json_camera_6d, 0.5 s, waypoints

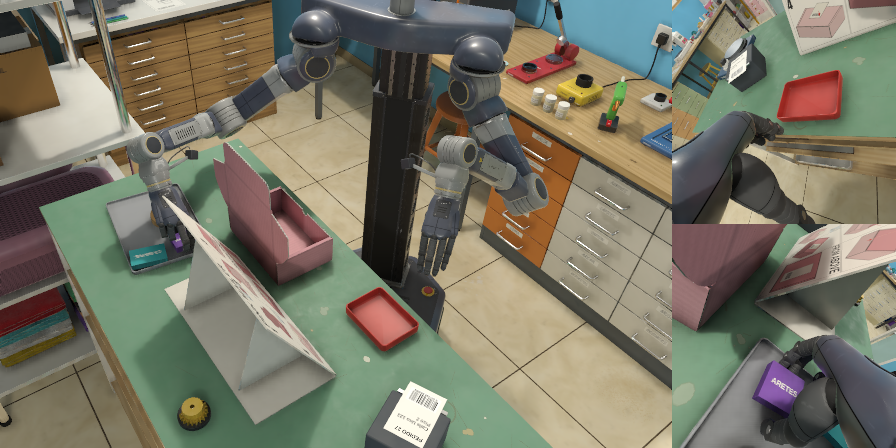R -385 33 1517, -2 74 67, 54 57 -62, 62, tips 15 9 124, 23 85 126, 6 85 125, -10 40 66, -22 39 60. L 211 63 1387, -3 74 67, 31 -63 71, 96, tips 15 12 123, 21 -106 124, 4 -106 125, -13 -107 122, -28 -104 102. Base. Camera 1068, 3 -74 -67
{"right": {"position": [-0.385, 0.033, 1.517], "rotation": [0.842, -0.346, 0.414, 0.539, 0.572, -0.619], "gripper": 0.062, "thumb": [0.015, 0.009, 0.124], "index": [0.023, 0.085, 0.126], "middle": [0.006, 0.085, 0.125], "ring": [-0.010, 0.040, 0.066], "little": [-0.022, 0.039, 0.060]}, "left": {"position": [0.211, 0.063, 1.387], "rotation": [-0.950, -0.225, 0.215, 0.310, -0.629, 0.713], "gripper": 0.096, "thumb": [0.015, 0.012, 0.123], "index": [0.021, -0.106, 0.124], "middle": [0.004, -0.106, 0.125], "ring": [-0.013, -0.107, 0.122], "little": [-0.028, -0.104, 0.102]}, "base": [0.000, 0.000, 0.000]}

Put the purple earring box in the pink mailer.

{"right": {"position": [-0.384, 0.035, 1.518], "rotation": [0.842, -0.346, 0.415, 0.540, 0.573, -0.617], "gripper": 0.051, "thumb": [0.015, 0.014, 0.124], "index": [0.024, 0.080, 0.125], "middle": [0.006, 0.081, 0.125], "ring": [-0.010, 0.040, 0.066], "little": [-0.021, 0.039, 0.060]}, "left": {"position": [0.211, 0.063, 1.387], "rotation": [-0.950, -0.225, 0.214, 0.310, -0.630, 0.712], "gripper": 0.096, "thumb": [0.015, 0.012, 0.123], "index": [0.021, -0.106, 0.124], "middle": [0.004, -0.106, 0.125], "ring": [-0.013, -0.107, 0.122], "little": [-0.028, -0.104, 0.102]}, "base": [0.000, 0.000, 0.000]}
